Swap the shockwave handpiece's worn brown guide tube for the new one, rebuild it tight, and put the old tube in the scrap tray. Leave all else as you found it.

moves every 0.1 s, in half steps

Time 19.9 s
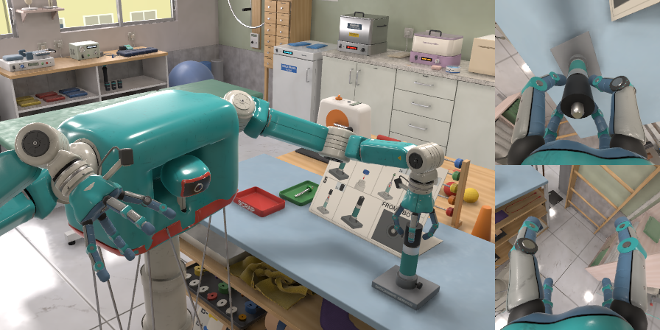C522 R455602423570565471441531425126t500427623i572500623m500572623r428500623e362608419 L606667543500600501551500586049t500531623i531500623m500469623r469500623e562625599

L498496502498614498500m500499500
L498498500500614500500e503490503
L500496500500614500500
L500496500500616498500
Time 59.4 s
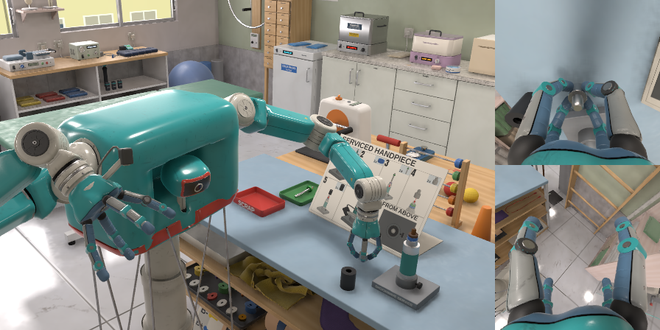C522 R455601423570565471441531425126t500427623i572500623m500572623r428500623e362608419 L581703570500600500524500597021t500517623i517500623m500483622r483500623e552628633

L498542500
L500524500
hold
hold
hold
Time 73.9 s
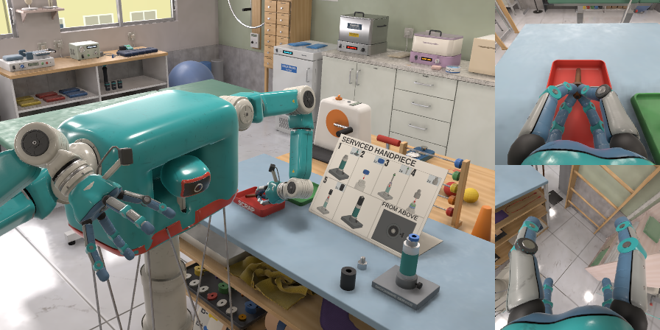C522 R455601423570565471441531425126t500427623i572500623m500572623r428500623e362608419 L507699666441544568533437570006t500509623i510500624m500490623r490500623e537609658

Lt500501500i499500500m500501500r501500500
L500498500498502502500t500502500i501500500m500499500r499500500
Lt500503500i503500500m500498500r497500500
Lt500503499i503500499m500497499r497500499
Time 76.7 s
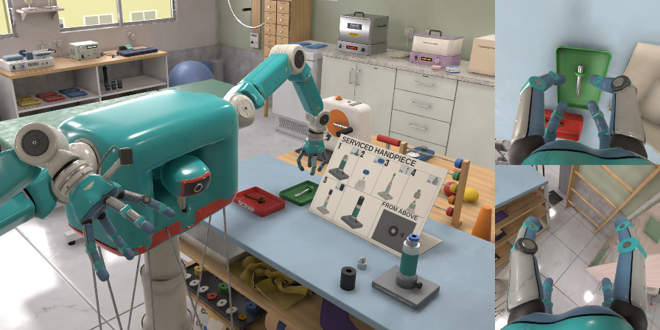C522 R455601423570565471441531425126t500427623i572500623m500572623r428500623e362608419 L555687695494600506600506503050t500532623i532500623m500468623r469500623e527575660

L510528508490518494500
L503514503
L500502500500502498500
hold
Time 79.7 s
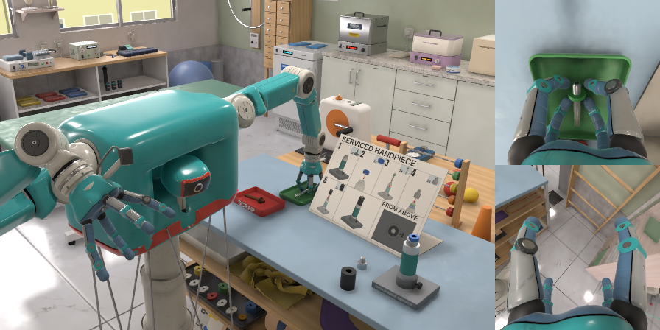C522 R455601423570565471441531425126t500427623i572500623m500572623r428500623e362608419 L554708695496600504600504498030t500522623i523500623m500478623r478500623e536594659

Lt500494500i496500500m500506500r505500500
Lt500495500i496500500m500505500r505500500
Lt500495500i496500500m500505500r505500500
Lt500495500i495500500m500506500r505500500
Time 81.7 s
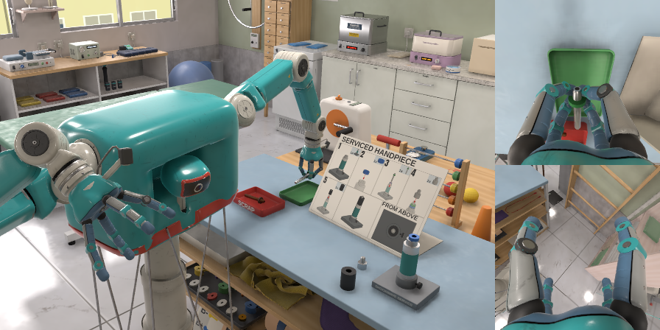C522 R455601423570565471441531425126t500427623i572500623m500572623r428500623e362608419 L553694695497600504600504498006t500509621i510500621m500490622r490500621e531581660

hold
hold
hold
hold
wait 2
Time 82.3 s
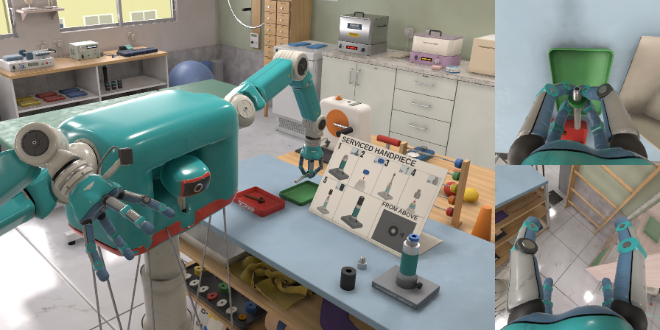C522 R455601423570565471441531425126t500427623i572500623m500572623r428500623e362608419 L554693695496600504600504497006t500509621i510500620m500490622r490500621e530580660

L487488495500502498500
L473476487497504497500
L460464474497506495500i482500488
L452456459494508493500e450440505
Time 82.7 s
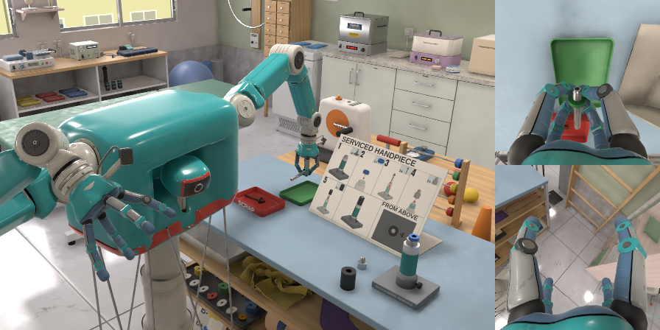C522 R455601423570565471441531425126t500427623i572500623m500572623r428500623e362608419 L548689692499600502600501495006t500509621i510500620m500490622r490500621e526573660

L455452436492514490500
L465452413490520484500
L485458401491528479500
L508466396493534477500
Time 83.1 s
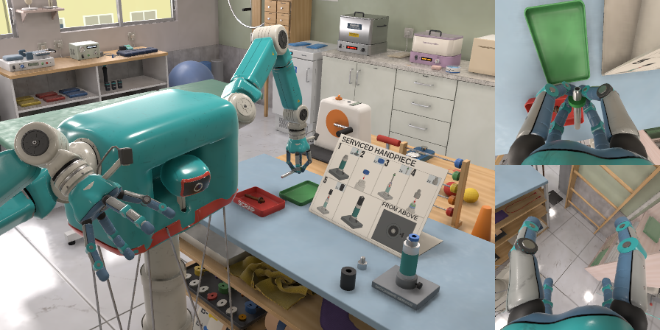C522 R455601423570565471441531425126t500427623i572500623m500572623r428500623e362608419 L542679674511599495597488480006t500509621i510500620m500490622r490500621e512560660

L529476398495536477500
L544480400496538474500t500483488i483500489m499525482
L555482404500540471500
L560484407501540469500
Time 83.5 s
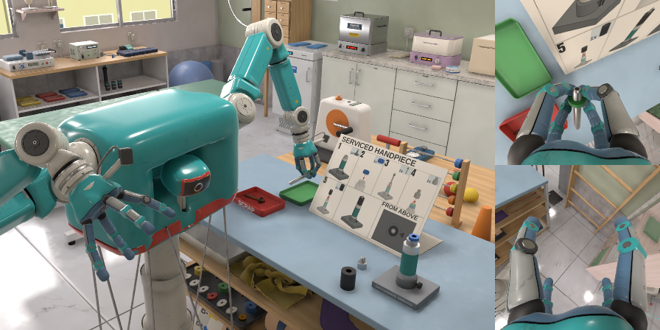C522 R455601423570565471441531425126t500427623i572500623m500572623r428500623e362608419 L551675652528595488583469454006t500509621i510500620m500490622r490500621e509556659

L564484408501538469500
L568482410501536467500
L567482412503534467500
L565480414503532467500
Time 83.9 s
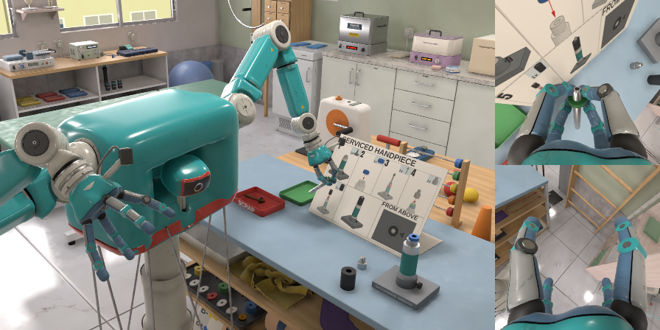C522 R455601423570565471441531425126t500427623i572500623m500572623r428500623e362608419 L566671632546586479557453433006t500509621i510500620m500490622r490500621e516559658

L565474412503530465500
L563466411505526464500
L561462411504522462500i484500490m499525482
L559458412502520463500
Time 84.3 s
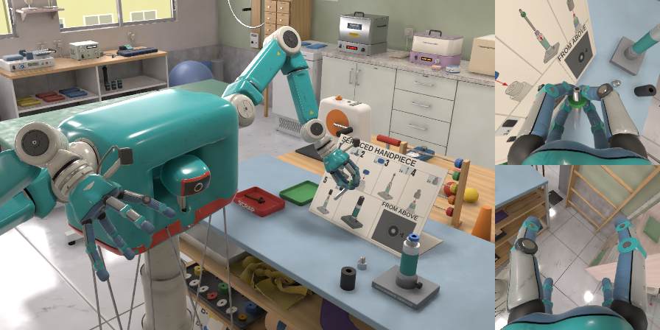C522 R455601423570565471441531425126t500427623i572500623m500572623r428500623e362608419 L581665612563572471528444422006t500509621i510500620m500490622r490500621e524564657

L556454410500518463500
L552452409500516463500
L550450407500512463500
L547448406500506463500
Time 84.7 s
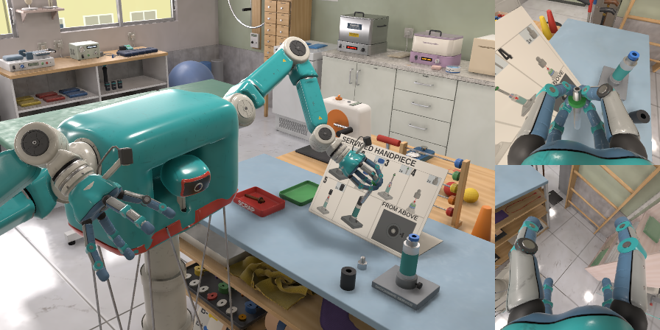C522 R455601423570565471441531425126t500427623i572500623m500572623r428500623e362608419 L593654592576552463502440420006t500509621i510500620m500490622r490500621e531573657

L543450407497502466500
L541454403495500466500
L536460400491496469500e564584457
L532468401488492474500e564586447
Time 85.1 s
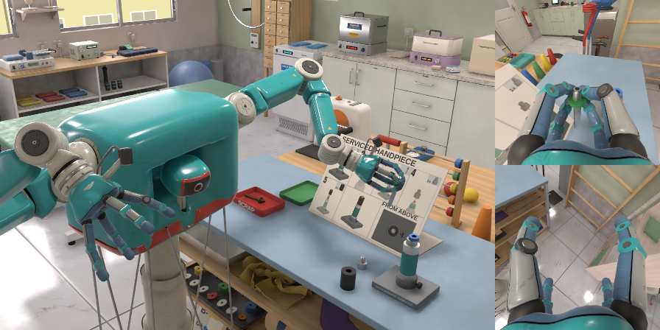C522 R455601423570565471441531425126t500427623i572500623m500572623r428500623e362608419 L603645570587531462487439422006t500509621i510500620m500490622r490500621e544590651

L525478409488492480500i484501491m499525481e559582440
L518490422487490486500
L511498436488490490500
L507504449488492492500
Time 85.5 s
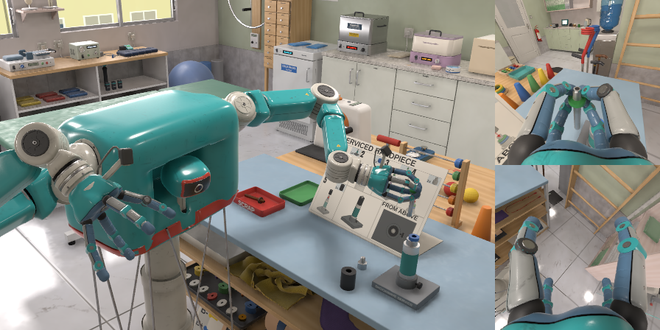C522 R455601423570565471441531425126t500427623i572500623m500572623r428500623e362608419 L608642552593517466485434427006t500509621i510500621m500490622r490500621e554606638

L505506464491496496500
L502506479494498499500
L498502490
L498498498
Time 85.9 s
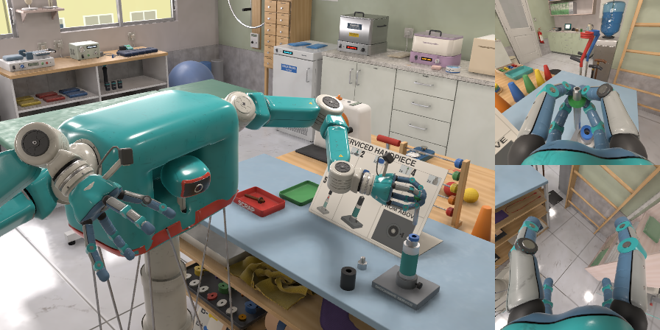C522 R455601423570565471441531425126t500427623i572500623m500572623r428500623e362608419 L609643547594513468486430430006t500509621i510500621m500490622r490500621e557612633

hold
Lt500482488i485501491m499525481
hold
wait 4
L499500496500498498500
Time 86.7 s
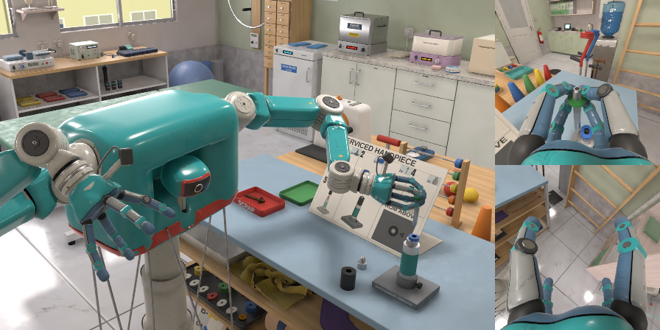C522 R455601423570565471441531425126t500427623i572500623m500572623r428500623e362608419 L609643547594513467485430430006t500509621i510500621m500490622r490500621e557612633

L498502492
L498502490
L498502492i486501492m499526481r524501483
L496504493i486501492m499526481r524501483
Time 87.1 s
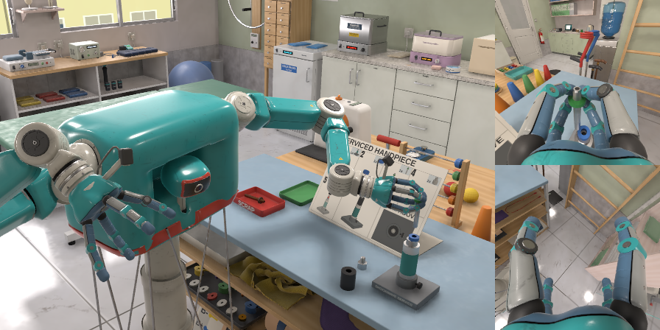C522 R455601423570565471441531425126t500427623i572500623m500572623r428500623e362608419 L609644545594513468486430430006t500509621i510500621m500490622r490500621e557614631

L496502491i486501492m499526481r524501483
L498502490t500482487i486501492m499526481r524501483
L498504492i486501492m499526480r524501483
L496504493i486501492m499526480r524501483
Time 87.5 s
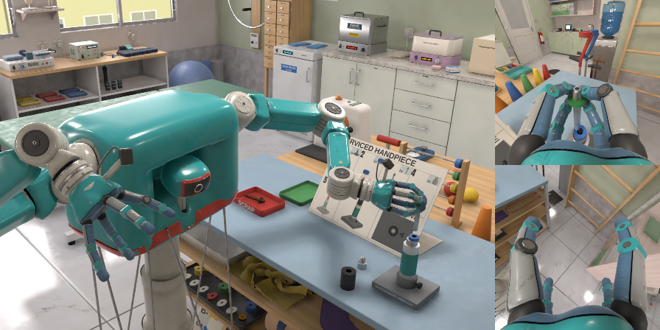C522 R455601423570565471441531425126t500427623i572500623m500572623r428500623e362608419 L608646543594512468485430430005t500509621i510500621m500490622r490500621e558616629

L497506495i486501492m499526480r524501483
L499508496i486501492m499526480r524501483
L500510498500500498500i486501492m499526480r524501483
L498508500i486501492m499526480r524501483
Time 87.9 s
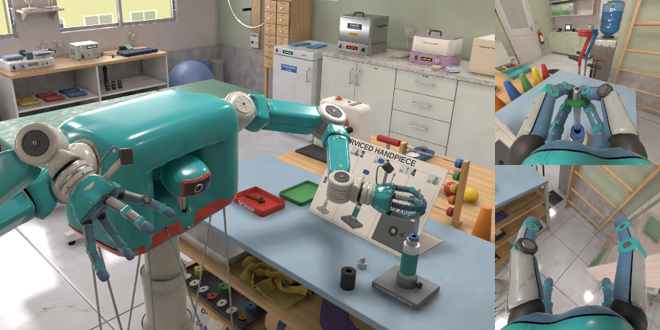C522 R455601423570565471441531425126t500427623i572500623m500572623r428500623e362608419 L608648542594512468485430430005t500509621i510500621m500490622r490500621e558618627

L498508500i486501492m499526480r524501483
L498508500i486501492m499526480r524501483
L498508502i486501492m499526480r524501483
L500508502i486501493m499526480r524501483
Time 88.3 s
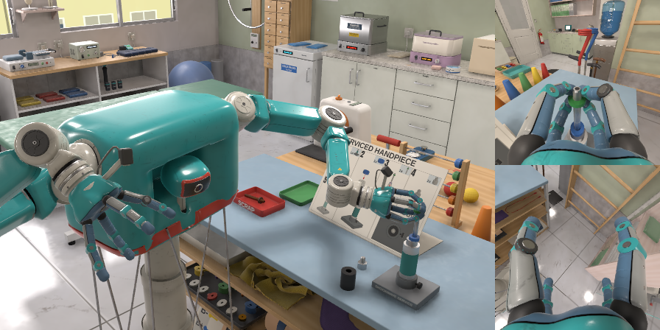C522 R455601423570565471441531425126t500427623i572500623m500572623r428500623e362608419 L608650542594512468485430430005t500509621i510500621m500490622r490500621e558619627

L500508500i486501493m499526480r524501483
L500508500i486501492m499526480r524501483
L498508500i486501492m499526480r524501483
L498514500i486501492m499526480r523501483
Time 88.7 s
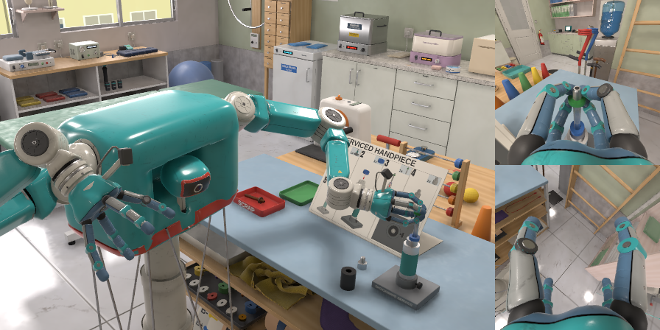C522 R455601423570565471441531425126t500427623i572500623m500572623r428500623e362608419 L608651542594511468484430430005t500509621i510500621m500490621r490500621e557621627

L500498502i486501492m499525480r523501483
L498496502i486501492m499525481r523501484
L498498500i486501492m499525481r523501484
Li486501492m499525481r523501484
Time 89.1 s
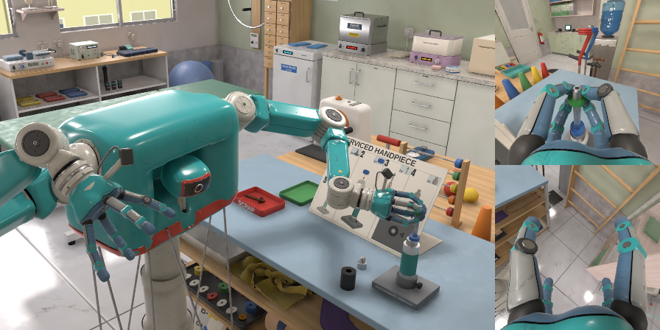C522 R455602423570565471441531425126t500427623i572500623m500572623r428500623e362608419 L608651542594511468485430430005t500509621i510500621m500490621r491500621e557620627

Li486501492m499525481r523501484
Li486501492m499525481r523501484
L498496500t500481487i486501492m499525481r523501484
L498494500i486501492m499525481r523501484
L498492502i486501492m499525481r523501484
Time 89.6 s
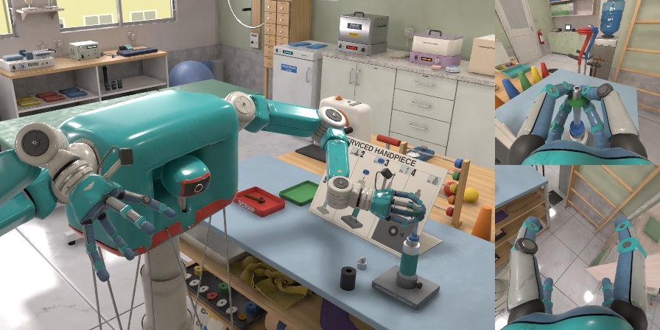C522 R455601423570565471441531425126t500427623i572500623m500572623r428500623e362608419 L608651542594512468485430430005t500509621i510500621m500490621r490500621e558620627

L500492500498502500500i486501493m499525481r523501484
L500494500498502502500i486501493m499525481r523501484
L500496500i486501493m499525481r523501484
Li486501492m499526481r523501484
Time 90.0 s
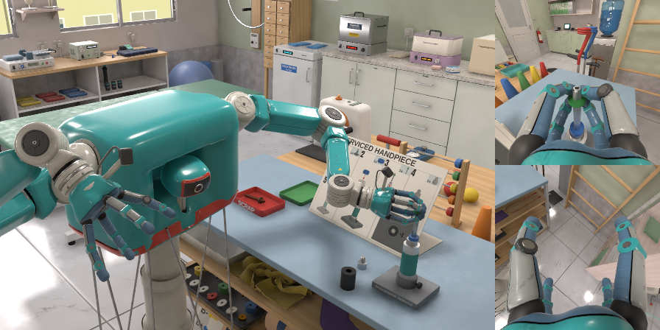C522 R455601423570565471441531425126t500427623i572500623m500572623r428500623e362608419 L608651542594513467485430431005t500509621i510500622m500490621r490500621e558619627

Li486501492m499526481r523501484
Li486501492m499526481r523501484
L498502500i486502492m499526481r523501484
L498508500i486502492m499526481r523501484
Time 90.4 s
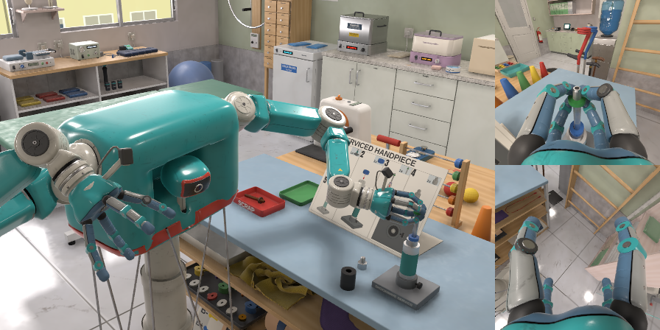C522 R455601423570565471441531425126t500427623i572500623m500572623r428500623e362608419 L608651541594512467485430431005t500509621i510500621m500490622r490500621e558620627

L498510502i486502492m499526480r523501484
L498512502i486502492m499526481r523501484
L500498500500500500500i486502492m499525480r523501484
Lt500481486i486502492m499525481r523501484
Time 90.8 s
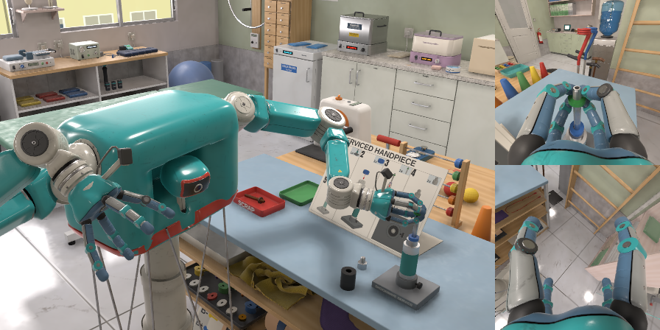C522 R455601423570565471441531425126t500427623i572500623m500572623r428500623e362608419 L608651541594512467485429431005t500509621i510500621m500490621r490500621e557620627

Li486502492m499525480r523501484
Li486502492m499525480r523502484
Li486502492m499525481r523502484
L498498502i486502492m499525481r523502484
Li486502492m499525481r523502484
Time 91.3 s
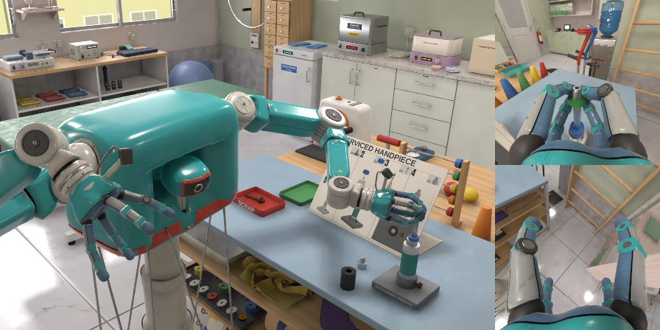C522 R455601423570565471441531425126t500427623i572500623m500572623r428500623e362608419 L608651542594512467485429431005t500509621i510500621m500490621r491500621e557620627

L498496500500500502500i486502492m499525481r523502484
L498492500i486502492m499525481r523502484
Li486502492m499525480r523502484
L500492500i486502492m499526480r523502484
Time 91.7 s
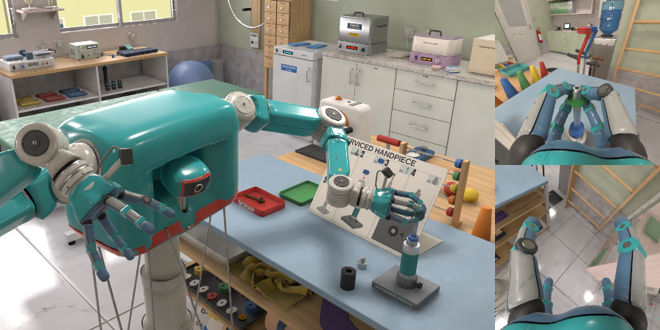C522 R455601423570565471441531425126t500427623i572500623m500572623r428500623e362608419 L608651541594513467485429431005t500509621i510500621m500490621r490500621e558620627

Li486502492m499525480r523502484
L500496500502500500500i486502492m499525480r523502484
Li486502492m499525480r523502484
Li486502492m499525480r523502484
L498500500i486502492m499525480r523502484
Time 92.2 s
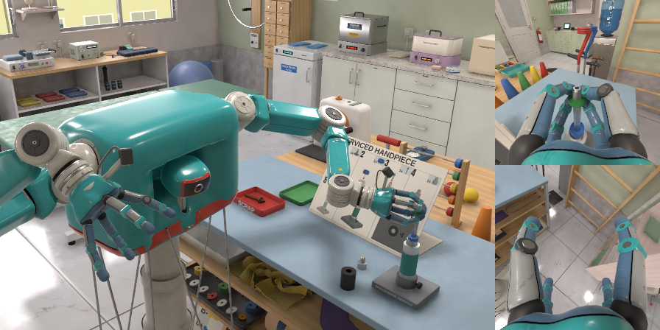C522 R455601423570565471441531425126t500427623i572500623m500572623r428500623e362608419 L608651541594513467485430430005t500509621i510500621m500490621r490500621e558619627

L498504500i486502492m499525481r523502484
L500508500i486502492m499525481r523502484
L500508500i486502492m499526481r523502484
L498508500i486502492m499525481r522502485
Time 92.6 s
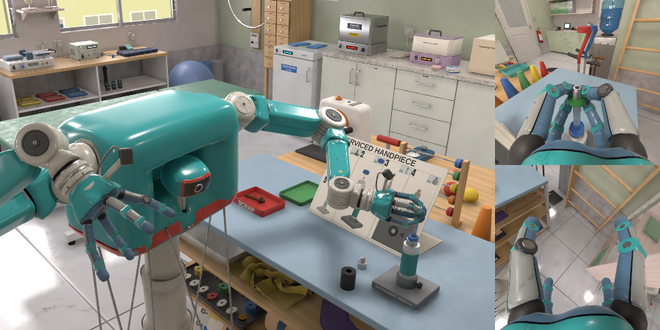C522 R455601423570565471441531425126t500427623i572500623m500572623r428500623e362608419 L608652541594513467485430430005t500509621i510500621m500490621r491500621e557620627

L498508500i486502492m499525481r522502485
L498510500i486502492m499525481r522502485
L498510500i486502492m499525481r522502484
L500508500i486502492m499525481r522502485
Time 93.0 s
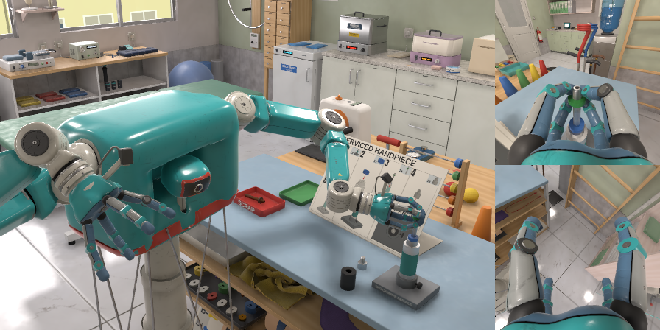C522 R455601423570565471441531425126t500427623i572500623m500572623r428500623e362608419 L608655541594513467485430430005t500509621i510500621m500490621r490500621e557622626

L500508500i486502492m499525481r522502485
L500508500i486502492m499525481r522502485
L500508500i486502492m499525481r522502485
L498508500t500481486i486502492m499525481r522502485
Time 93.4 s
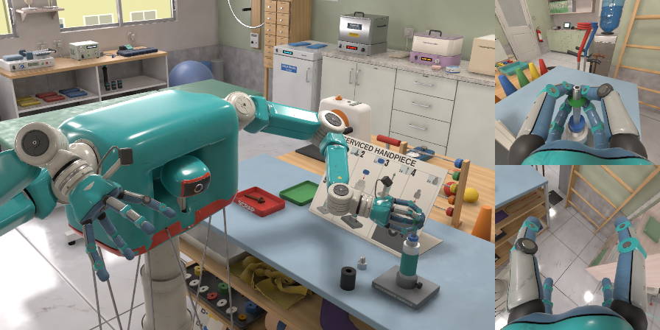C522 R455601423570565471441531425126t500427623i572500623m500572623r428500623e362608419 L608657541594513467485430430005t500509621i510500621m500490621r491500621e557623626

L498508500i486502492m499525481r522502485
L500510500i486502492m499525481r522502485
L500510500i486502492m499525481r522502485
L500498500i486503492m499525481r522502485
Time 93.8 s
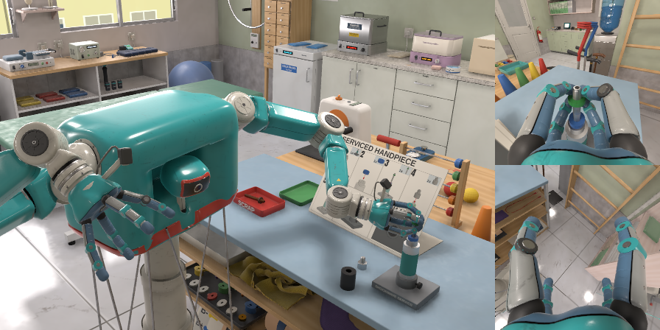C522 R455601423570565471441531425126t500427623i572500623m500572623r428500623e362608419 L608659542594512467485430430005t500509621i510500621m500490621r491500621e557625626

Li486503492m499525481r522502485
Li486503492m499525481r522502485
Li486503492m499525481r522502485
Li486503492m499525481r522502485
Li486503492m499525481r522502485
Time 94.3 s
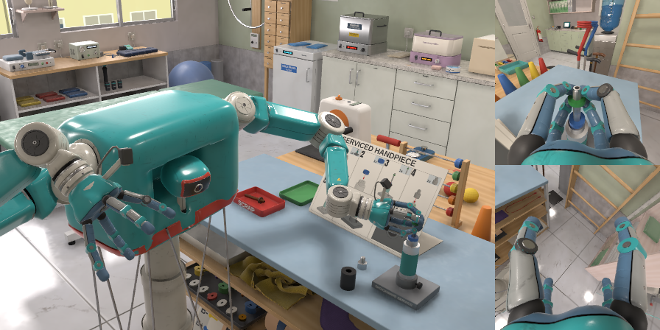C522 R455601423570565471441531425126t500427623i572500623m500572623r428500623e362608419 L608659542594513467485430430005t500509621i510500621m500490621r490500621e557624626

Li486503492m499525481r522502485
L500500500i486503492m499525481r522502485
L500504500i486503492m499525481r522502485
L500508500i486503492m499525481r522503485
L500512500i486503492m499525481r522503485
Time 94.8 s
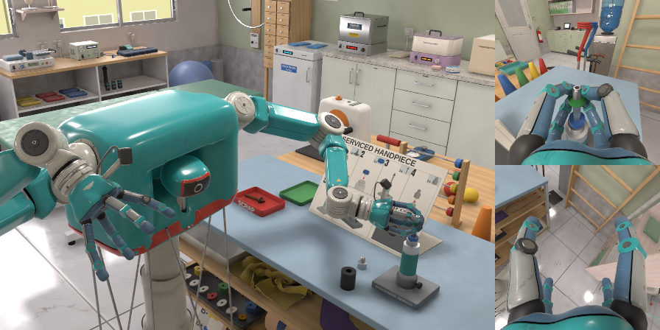C522 R455601423570565471441531425126t500427623i572500623m500572623r428500623e362608419 L608659542594512467485430430005t500509621i510500621m500490621r491500621e557625626

L500516500i486503492m499525481r522503485
L502498500500500500500i486503492m499525481r522503485
Li486503492m499525481r522503485
Li486503492m499525481r522503485
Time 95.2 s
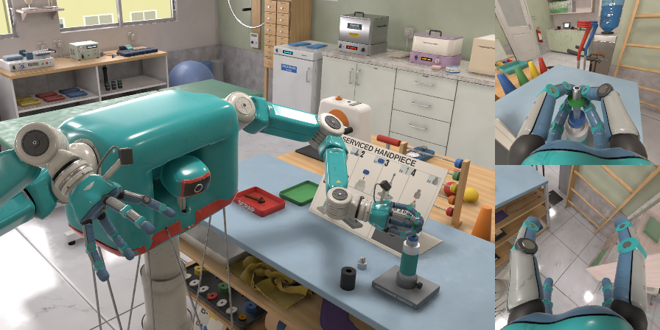C522 R455601423570565471441531425126t500427623i572500623m500572623r428500623e362608419 L608660542594513467485430430005t500509621i510500621m500490621r490500621e556625626

Lt500481486i486503492m499525481r522503485
Li486503492m499525481r522503485
Li486503492m499525481r522503485
L502494498500500500500i486503492m499525481r522503485
Li486503492m499525481r522503485
L502498498i486503492m499525481r522503485
L502500498498500500500i486503492m499525481r522503485
